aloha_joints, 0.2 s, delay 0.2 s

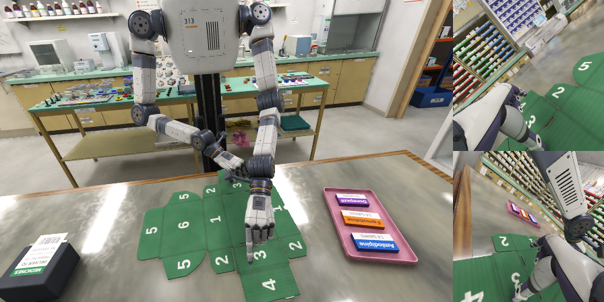R joints 9 14 -54 90 9 -27 7, 428 90 35, 22 26 -94, 62 71 34, 70, tips 15 -11 124, 16 105 124, 6 43 75, -10 40 66, -22 39 60. L joints 31 4 -33 50 7 -19 16, 699 69 35, 33 -10 -94, -90 27 -34, 72, tips 14 12 123, 16 -105 124, 6 -44 75, -10 -40 66, -21 -39 60. Torso joints 861. Base. Camera 1041 -15 569, -84 7 -53, 12 99 -5
[0.542, 0.078, -0.576, 0.871, 0.120, -0.335, 0.272, 0.74, 0.014, 0.012, 0.123, 0.016, -0.105, 0.124, 0.006, -0.044, 0.075, -0.010, -0.040, 0.066, -0.021, -0.039, 0.060, 0.151, 0.240, -0.938, 1.573, 0.163, -0.480, 0.124, 0.73, 0.015, -0.011, 0.124, 0.016, 0.105, 0.124, 0.006, 0.043, 0.075, -0.010, 0.040, 0.066, -0.022, 0.039, 0.060, 0.861, 0.000, 0.000, 0.000]

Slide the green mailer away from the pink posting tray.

[0.439, 0.232, -0.703, 1.112, 0.279, -0.360, 0.211, 0.75, 0.015, 0.012, 0.123, 0.016, -0.106, 0.124, 0.006, -0.044, 0.074, -0.010, -0.040, 0.067, -0.021, -0.039, 0.060, 0.096, 0.443, -0.939, 1.706, 0.239, -0.417, 0.123, 0.75, 0.015, -0.014, 0.123, 0.016, 0.106, 0.124, 0.006, 0.043, 0.075, -0.010, 0.040, 0.067, -0.021, 0.039, 0.060, 0.861, 0.000, 0.000, 0.000]
